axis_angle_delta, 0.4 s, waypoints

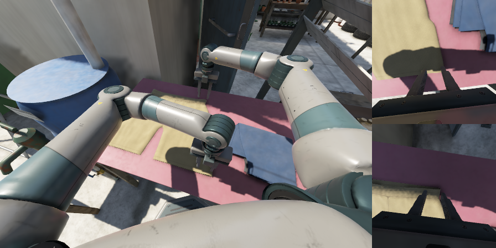R 726 -262 54, 0 0 -100, -49 -87 0, 47. L 289 -135 54, 0 1 -100, -49 -87 -1, 47. Base. Head -12 52. Camera 129 -18 576, 60 -13 -79, -21 -98 0

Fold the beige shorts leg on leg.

right position: 0.0 0.0 0.0; rotation: -1.00 -0.07 -0.05 0.1
left position: -0.5 -1.0 -0.1; rotation: -0.75 0.04 -0.66 0.5
base: 0.0 0.0 0.0
